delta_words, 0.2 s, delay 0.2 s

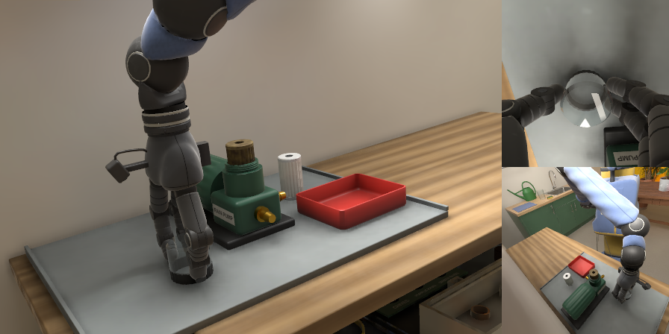R -121 308 656, 0 100 1, -42 -1 91, 54, tips 0 -39 176, 15 37 178, -15 38 178. Base. Camera 350, -3 28 96, 99 11 0

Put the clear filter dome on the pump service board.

R right 1 up 17 tipaway 0 open 17t500491500i500508500m500508500 B500500500
